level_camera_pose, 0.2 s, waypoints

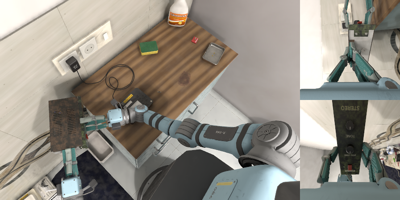R -225 815 241, -97 -7 -23, -7 100 -3, 65. L -264 779 117, -25 0 97, -9 100 -3, 0. Camera 952, 4 92 39, 100 -4 0
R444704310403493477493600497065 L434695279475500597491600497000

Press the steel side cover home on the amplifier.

R444702309403490476490599497056 L435695281475500597491600497000
